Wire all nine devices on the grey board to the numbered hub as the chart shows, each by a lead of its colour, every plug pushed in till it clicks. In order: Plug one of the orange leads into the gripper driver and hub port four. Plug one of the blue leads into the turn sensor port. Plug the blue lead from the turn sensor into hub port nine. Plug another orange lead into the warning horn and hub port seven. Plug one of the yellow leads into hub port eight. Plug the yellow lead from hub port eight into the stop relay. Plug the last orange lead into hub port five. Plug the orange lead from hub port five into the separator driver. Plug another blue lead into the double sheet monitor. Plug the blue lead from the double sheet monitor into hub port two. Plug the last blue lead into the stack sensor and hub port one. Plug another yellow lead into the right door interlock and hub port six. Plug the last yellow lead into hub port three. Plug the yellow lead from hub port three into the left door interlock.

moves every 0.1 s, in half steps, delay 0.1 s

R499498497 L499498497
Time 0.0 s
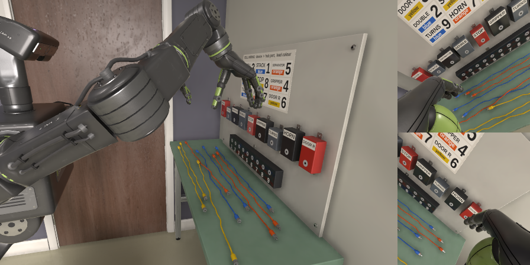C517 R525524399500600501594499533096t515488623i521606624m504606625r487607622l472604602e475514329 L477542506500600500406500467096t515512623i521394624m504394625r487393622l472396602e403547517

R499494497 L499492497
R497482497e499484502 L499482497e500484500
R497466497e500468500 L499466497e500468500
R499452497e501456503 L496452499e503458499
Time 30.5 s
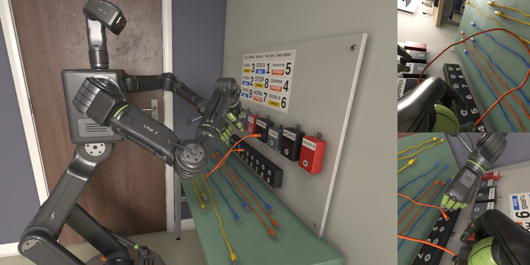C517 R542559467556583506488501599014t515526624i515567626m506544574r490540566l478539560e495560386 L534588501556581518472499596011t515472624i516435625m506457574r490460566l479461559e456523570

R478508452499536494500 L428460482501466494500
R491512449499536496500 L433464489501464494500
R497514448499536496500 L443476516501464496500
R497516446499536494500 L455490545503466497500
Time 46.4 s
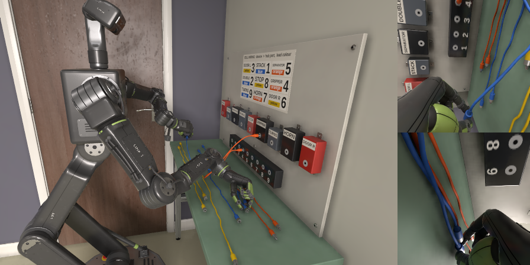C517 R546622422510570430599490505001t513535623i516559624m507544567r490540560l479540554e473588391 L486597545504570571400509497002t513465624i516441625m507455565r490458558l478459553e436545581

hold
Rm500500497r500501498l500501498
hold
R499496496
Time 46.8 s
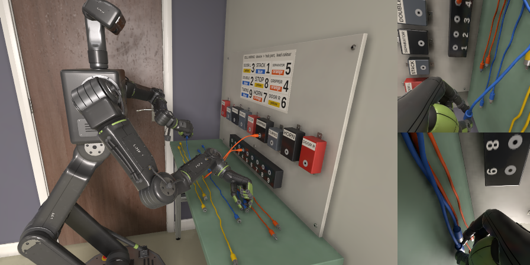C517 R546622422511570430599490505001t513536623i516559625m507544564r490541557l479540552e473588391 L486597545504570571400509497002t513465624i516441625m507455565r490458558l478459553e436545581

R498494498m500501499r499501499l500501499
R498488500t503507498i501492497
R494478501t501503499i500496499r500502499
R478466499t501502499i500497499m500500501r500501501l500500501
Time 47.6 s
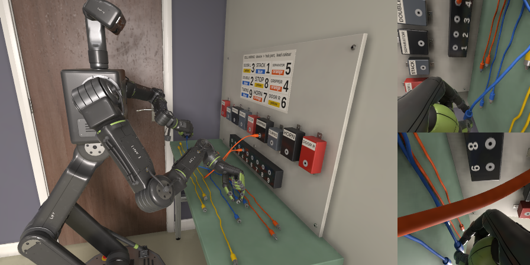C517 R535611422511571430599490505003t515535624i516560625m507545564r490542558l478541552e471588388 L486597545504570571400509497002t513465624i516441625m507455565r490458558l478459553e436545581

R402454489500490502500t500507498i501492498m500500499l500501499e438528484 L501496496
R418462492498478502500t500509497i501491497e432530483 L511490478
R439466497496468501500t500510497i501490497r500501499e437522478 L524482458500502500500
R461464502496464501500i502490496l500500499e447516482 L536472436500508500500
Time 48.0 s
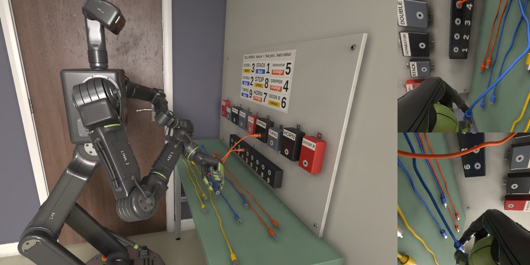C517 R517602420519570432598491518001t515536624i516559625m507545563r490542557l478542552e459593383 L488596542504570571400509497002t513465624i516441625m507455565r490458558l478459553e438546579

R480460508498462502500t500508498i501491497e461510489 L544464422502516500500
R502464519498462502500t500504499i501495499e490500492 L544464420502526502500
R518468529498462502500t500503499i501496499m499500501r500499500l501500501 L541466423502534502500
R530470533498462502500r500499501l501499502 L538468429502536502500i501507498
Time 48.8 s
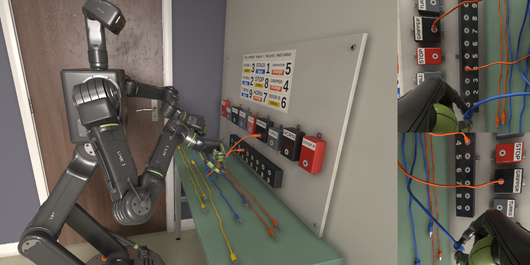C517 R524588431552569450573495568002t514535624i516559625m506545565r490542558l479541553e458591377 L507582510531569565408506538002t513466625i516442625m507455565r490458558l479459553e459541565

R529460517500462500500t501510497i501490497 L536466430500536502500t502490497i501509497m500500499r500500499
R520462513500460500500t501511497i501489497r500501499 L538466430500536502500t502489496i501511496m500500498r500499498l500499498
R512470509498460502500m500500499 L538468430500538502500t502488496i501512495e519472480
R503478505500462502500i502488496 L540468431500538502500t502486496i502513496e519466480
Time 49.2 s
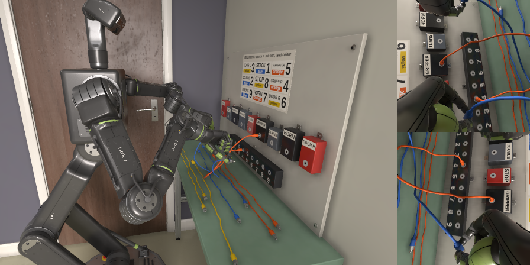C517 R530580435564569466551496586001t514536624i516559625m506545563r490543557l478542551e465585371 L516576495547569555421504561002t513465624i516442625m507455564r490457557l478459552e464536560

R500486502500462502500 L540466431502538502500i502512496r500500499
R503496505500460502500 L540468431502536502500t503486496
R513506507498460502500 L540468431500536502500
R527516508498462502500 L541468433500538502500
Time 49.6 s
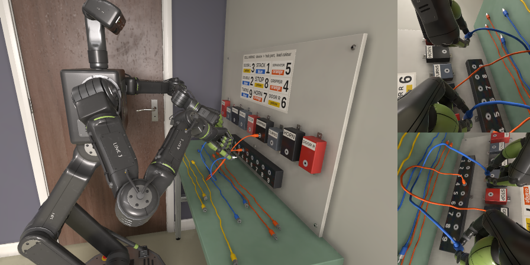C517 R531578437570569484524498597001t514536624i516559625m506545563r490543557l478542551e466577360 L525569479559569542441501580001t512465625i516442625m507455563r490457556l478458551e469529554

R535522508498462502500 L543470434500538502500
R537524508500460502500 L553482438500538502500e517478471
R539526509500460502500 L560494441500536502500e517484467
R551534509500464502500 L572504444500530502500e521490451
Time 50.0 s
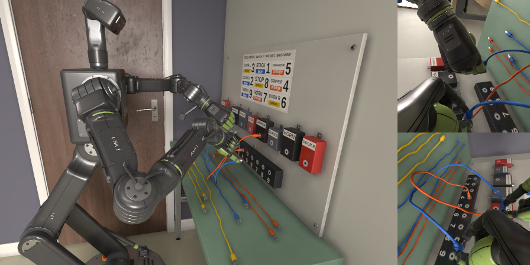C517 R539583439571570503496500600001t514536624i516559625m506545563r490543557l478542551e467569354 L536565464567570525465500594001t513465625i516442625m507455563r490457556l478458551e473525548

R561542511500468502500 L580514444500520502500
R570546517500480500500 L581516446498510500500
R571546520 L572516450
R555538518 L553512464
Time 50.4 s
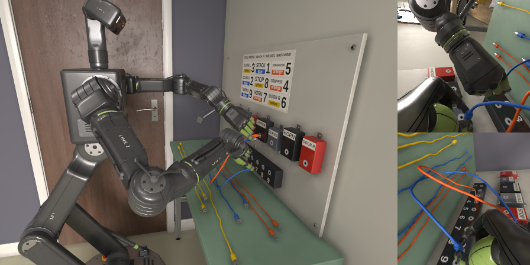C517 R554592442569571516477500597001t514536624i516559625m506545563r490543557l478542551e474568359 L553567451569571516477500597001t513465625i516442625m507455563r490457556l478458551e478524535

R538528514 L536508477
R517512508 L515502489
Rt500509497i501491497 Lt503489497i502511496m500500499
Rt500505498i501495498 L498498502t502493498i501507498
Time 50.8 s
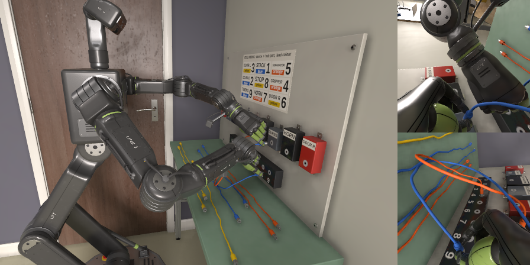C517 R561598444569571516477500597001t514536624i516559625m506545563r490543557l478542551e478570366 L560569446569571516477500597001t513465625i516442625m507455563r490457556l478458551e480525525

Rt500504499i500496499m500500501r500499500 Lt502494498i501505498m500500501r500500501
Rm500500502r500499501l501499501 Lm500500502l501501501
Rm500500503 Lr500501502l501501502
Ri501494498r500499501 Lm500500502
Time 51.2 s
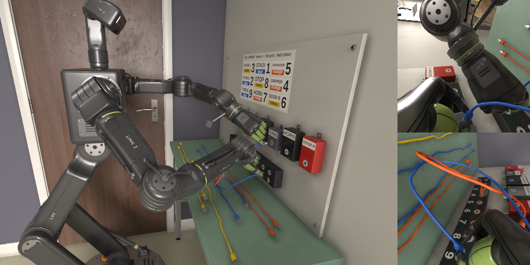C517 R561598444569571516477500597002t513535624i516560625m506545564r490542557l479541552e478570366 L560569446569571516477500597002t513466624i516442625m507455564r490457557l479459552e480525524

hold
L497496503500498502500
L505494505498494508500
R500496502500502502500 L511492505497490512500
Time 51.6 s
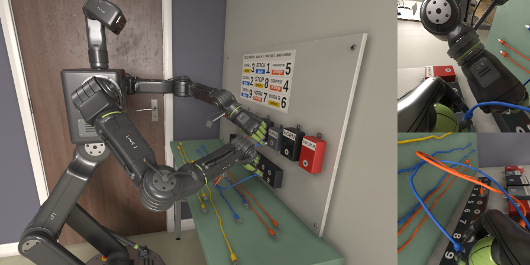C517 R561598444569571516477500597002t513535624i516559625m506545566r490542558l479541552e478570366 L561569446568572517476500597002t513465624i516441625m507455566r490458558l479459553e480525524

R511498505499508504500 L513494505498490510500
R521498509499514506500 L511496505498492508500
R522498513499516506500 L509496504
R520496511499514506500 L507496506
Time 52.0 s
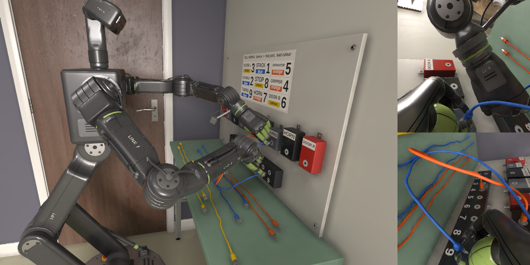C517 R564598445567573511484499599002t513535624i516559625m506545566r490542558l479541552e480570368 L564569447561577520470500595002t513465624i516441625m507455566r490458558l479459553e481524520

R515496507 L503496505497500503500
R507496504 L503496503496500509500
R503496503 L505496503497500516500
R503496503 L505496503496500518500t501492498i501507498
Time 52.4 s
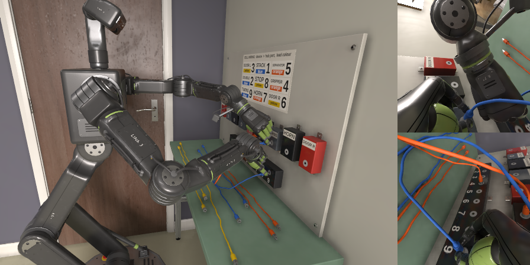C517 R567598446566575508489500599002t513535624i516559625m506545566r490542558l479541552e483570372 L565568447557580518470500595002t514465624i516442625m507455566r490458558l479459553e481525518

Rt501506498r500500501l500500501 Lt501491498i501508498m500500499
Lt500490497i501509497r500499499l500499499
R498498502t502503500 L499498504500500500500t500489497i501511496m500500498r500499498
Rt501495502i499505502m500499503r500500502l500499502 Lt500488496i502512495l500499498
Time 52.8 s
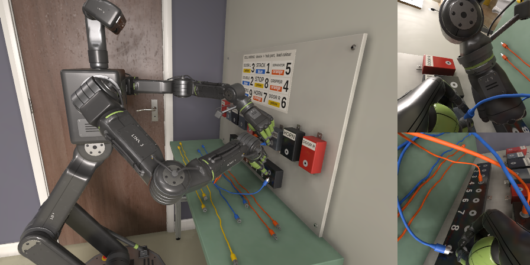C517 R568598446566575508489500599000t514540622i517554624m506545566r490542559l479541553e483570372 L565568447552584517470499595001t515465624i516442625m507455565r490458558l479459552e481525515

Rt501499502i500501502m500499509r500498507l500498506 Lt500487496i502512496
Rt500501501 Lm500500499
Rt500504500i500496500
Rt500505500i500495500 Lr499499499
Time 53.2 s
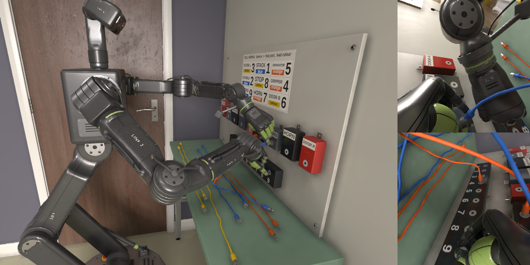C517 R568598446566574508489500599000t515539624i516556626m506543574r490540565l478539559e483570372 L566568447552584517470499595001t514465625i517443625m507455563r490457556l478458551e481525515

Rt500501500
Rt500506498i501493498m500500499r500501500
Rt501512496i502488495m500500497r500500497l501501498
Rt501513496i502489496l501501497
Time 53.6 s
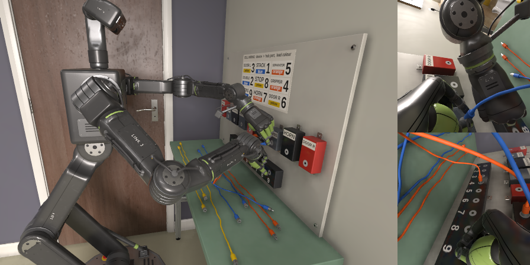C517 R568598446566574508489500599000t515541624i516552626m506544574r490540566l478539559e483570372 L566568447552584517470499595001t514465625i517443625m507455563r489457556l478458551e481525515

Rt501506499i501496499m500500497r500500497
Rm500500497r500500497l500500498 L499498506t500481493i502517493
Rt501504498m500500497l500500498 L501498506t502473489i504524488
Rm500500497r499501498l500501498
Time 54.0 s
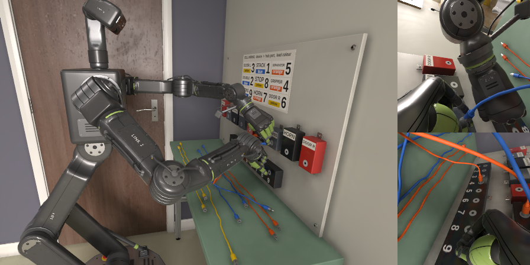C517 R568598446566574508489500599000t515543625i517554626m506544570r491540561l479540556e483570372 L565568447552584517470499595001t514465624i516443625m507455563r489457556l478458551e481525515

Rl500501499 Li505524488
L498498502t502473489
hold
Rt500504499m500500501
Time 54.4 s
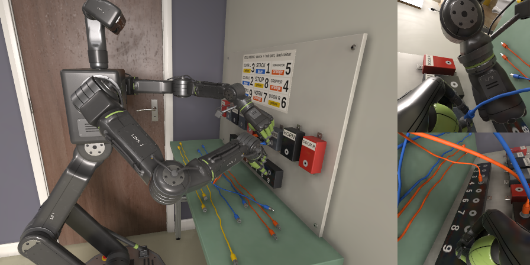C517 R568598446566575508489500599000t515542624i517553626m506544567r490541560l478541554e483570372 L566568447552584517470499595000t513465624i516444624m507455563r489457556l478458551e481525515

hold
Ri500496498
Ri501496498
hold
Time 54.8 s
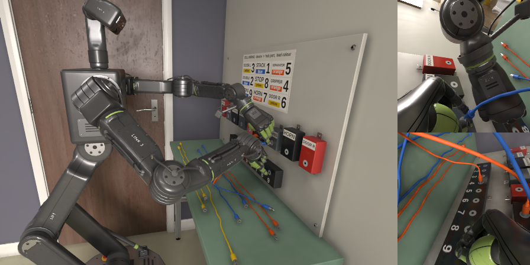C517 R568598446566574508489500599000t515542624i517553626m506544568r490541560l478541554e483570372 L566568447552584517470499595000t513465624i516444624m507455563r489457556l478458551e481525515

hold
Ri500496499
hold
hold
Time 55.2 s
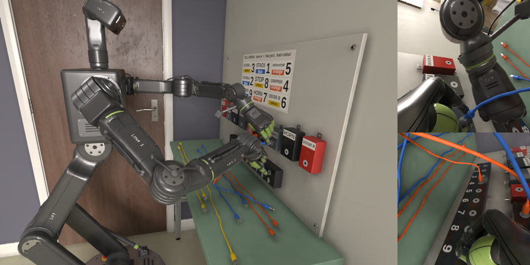C517 R568598446566575508489500599000t515542624i517553626m506544568r490541560l478541554e483570372 L566568447552584517470499595000t513465624i516444624m507455563r489457556l478458551e481525515

Ri501496499
hold
Rt501503498
hold
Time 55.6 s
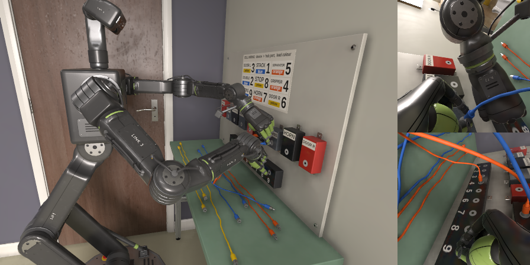C517 R568598446566575508489500599000t515542624i517553626m506544568r490541560l478541554e483570372 L566568447552584517469499595000t513465624i516444624m507455563r489457556l478458551e481525515

hold
L510496508
L523496515
L525496518
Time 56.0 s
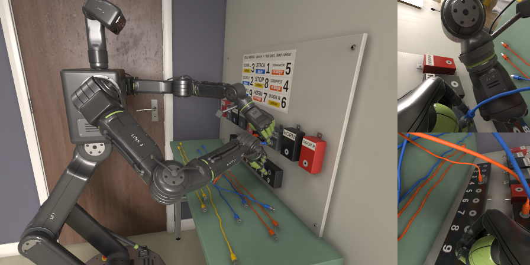C517 R568598446566574508489500599000t515541623i517553626m506544568r490541560l478541554e483570372 L567568448552584517470499595000t513458623i517449623m507455563r489457556l478458551e481525515

L515504516t505485494i502513495
L507504514t504491496i501508497m499500501r500501501l500500501
Lt503496499i500503500m499500502r500501502l501501502
L506506511t502500500i500501500m500501504r500501503l501501503
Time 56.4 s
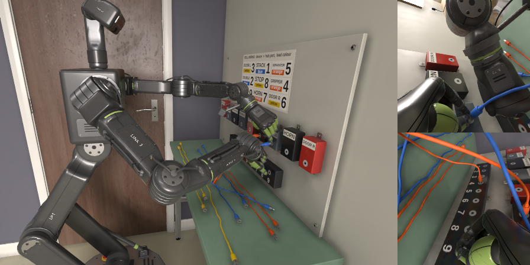C517 R568597446566574508489500599000t515541623i517553626m506544568r490541560l478541554e483570372 L569567448552584517470499595000t513457622i517448623m506455563r489457556l478458551e481525512

Lt502498500m500501504r500501504l501501503
Lt502496499i501504499
Lt502494498i501505498m500500502
Lt501493498i501506498
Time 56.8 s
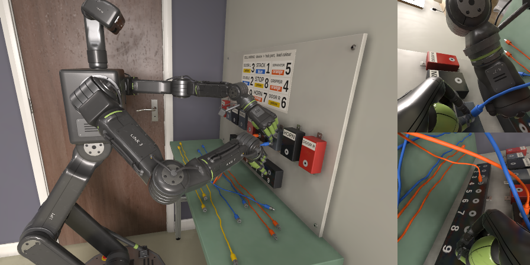C517 R568597446566574508489500599000t515541623i517553626m506544568r490541560l478541554e483570373 L569567449553583516470500595000t515458623i517447624m506456568r490459559l479459554e481525512

Ri500497499 L501504506t501497499i500503499
L498502502l501500501
L498500502t501500500i500500499m500500501r500500502
L498500502t500506501i499494501m500500502l501501503
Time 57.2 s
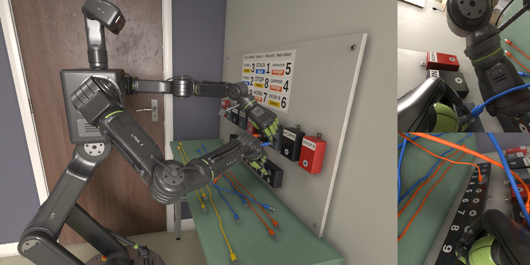C517 R568598446566575508489500599000t515541623i517553626m506544568r490541560l478541554e483570373 L569567448552583517470500595000t515459623i517447624m507456569r490459560l479460555e481525513

Lt500512501i498489501m500499504l500501504
Lt500513501i499489501r500500502l500501504
Li499491501m500500502r500500503l500500502
Li499492501m500500501r500500504l500500501
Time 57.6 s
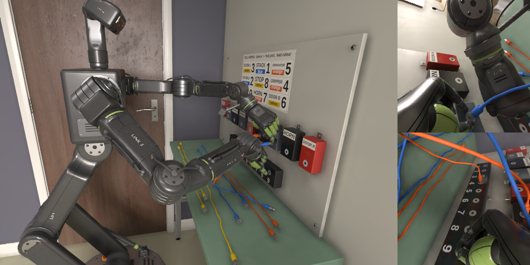C517 R568598446566574508489500599000t515541623i517553626m506544568r490541560l478541554e483570372 L569566448552584517470499595008t515470624i516439624m507455572r490460562l479461559e481525512

Lt500501500i499494501m500501501r500500504
Li499494501r500500505
Rt500503499 Lm500501501r500500505
Li498495501
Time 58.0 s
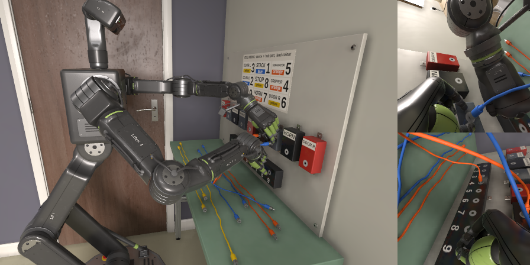C517 R568598446566574508489500599000t515541623i517553626m506544568r490541560l478541554e483570372 L569566448552584517470499595012t515472624i516435625m507456574r490460566l478461559e481525512

hold
hold
L496506501500502500500i498496501
L491512502500504498500
L487516501500506498500i499497501r501500500
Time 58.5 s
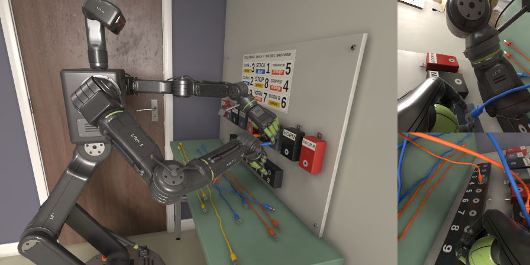C517 R568598446566575508489500599000t515541623i517553626m506544568r490541560l478541554e483570372 L569567448553584516471500596013t515472624i514432626m507457574r490460569l478461559e481525513

L483520502500508498500i500502500r500500499
L484514500500508498500i501503499
L485508501500506498500i501504499r500500497
L488502499500504498500r500500498
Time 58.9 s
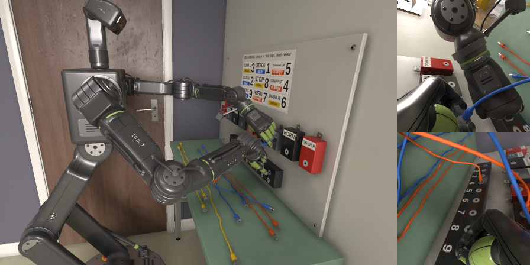C517 R568598446566575508489500599000t515541623i517553626m506544568r490541560l478541554e483570372 L567571448555583514476500597012t515472624i515433626m507457574r490460568l478461559e481528517

L492500500
hold
Lt500495500i500504500
Ri501498499
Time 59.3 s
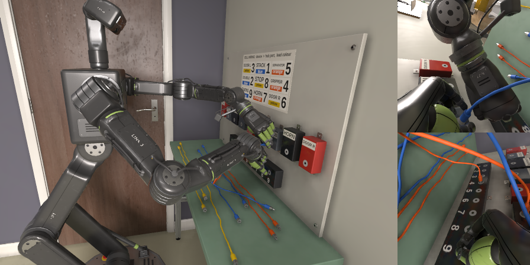C517 R568598446566575508489500599000t515541623i517553626m506544568r490541560l478541554e483570372 L566571448555582513477500597011t515472624i515435625m507457574r490460567l478461559e481528518

Lt500495500i500505500
Lt500495500i501505500
Lt500496500i501505500
Ri500497499 Lt500495500i501505500
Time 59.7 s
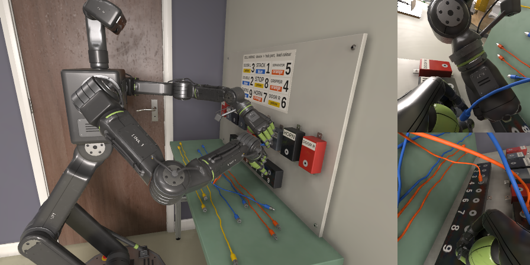C517 R568598446566575508489500599000t515541623i518553626m506544568r490541560l478541554e483570372 L566571448555582513477500597002t515466625i516441626m507457574r490460567l478461559e481528518

Lt500498499i500502499
Lt500494498i500506498m500500499r500500498l501500499
Lt501490496i502510496m500500497r500500497l501500497
Lt501488496i502511496r500500497
